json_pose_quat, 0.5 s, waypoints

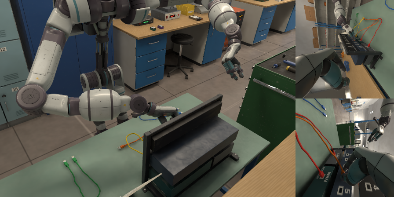R 650 10 931, 78 13 -62, -8 99 11, 0, tips 21 43 153, 25 72 156, 9 55 79. L 666 400 1123, 76 -3 -65, 0 100 -6, 12, tips 21 -35 153, 23 -81 155, 9 -54 93. Base. Camera 1205 -675 1710, -63 54 -57, 63 78 4
{"right": {"position": [0.650, 0.010, 0.931], "rotation": [0.433, -0.010, 0.899, 0.067], "gripper": 0.000, "thumb": [0.021, 0.043, 0.153], "index": [0.025, 0.072, 0.156], "middle": [0.009, 0.055, 0.079]}, "left": {"position": [0.666, 0.400, 1.123], "rotation": [0.420, -0.013, 0.907, -0.025], "gripper": 0.012, "thumb": [0.021, -0.035, 0.153], "index": [0.023, -0.081, 0.155], "middle": [0.009, -0.054, 0.093]}, "base": [0.000, 0.000, 0.000]}

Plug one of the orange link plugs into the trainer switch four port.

{"right": {"position": [0.607, 0.005, 0.950], "rotation": [0.435, 0.016, 0.899, 0.054], "gripper": 0.007, "thumb": [0.022, 0.037, 0.153], "index": [0.025, 0.078, 0.156], "middle": [0.009, 0.055, 0.081]}, "left": {"index": [0.024, -0.082, 0.155]}}
